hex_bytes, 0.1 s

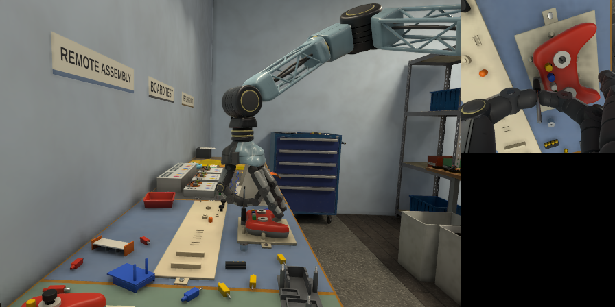R 43 231 798, 5 100 0, 93 -5 -36, 0, tips 0 -13 157, 30 98 175, 0 9 159, -30 102 174. Camera 1103, 0 11 99, 100 -3 0

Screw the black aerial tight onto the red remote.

7F67FD8077F57E6A06FFF800800800800800800800800800800800800
